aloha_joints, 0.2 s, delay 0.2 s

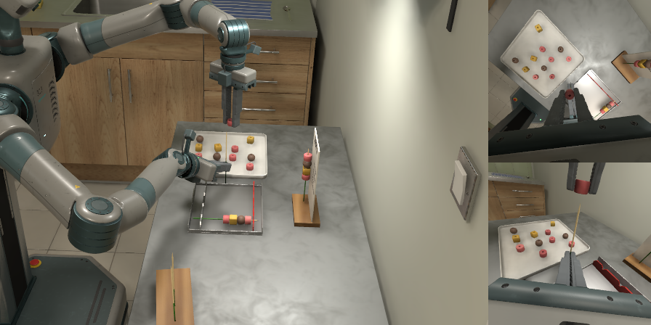R joints 76 47 -92 121 -148 30 50, 638 -29 61, 54 72 -44, 80 -60 0, 2. L joints 109 10 -95 74 109 -94 117, 651 -9 204, 0 0 -100, 80 -60 -1, 21. Torso joints 577. Base. Camera 695 -1573 1005, 0 86 -51, 100 2 3
[1.909, 0.171, -1.652, 1.295, 1.898, -1.642, 2.050, 0.17, 1.331, 0.814, -1.605, 2.114, -2.585, 0.517, 0.867, 0.01, 0.577, 0.000, 0.000, 0.000]

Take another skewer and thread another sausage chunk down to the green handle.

[1.909, 0.163, -1.650, 1.304, 1.899, -1.637, 2.067, 0.16, 1.331, 0.813, -1.607, 2.111, -2.582, 0.518, 0.866, 0.00, 0.577, 0.000, 0.000, 0.000]
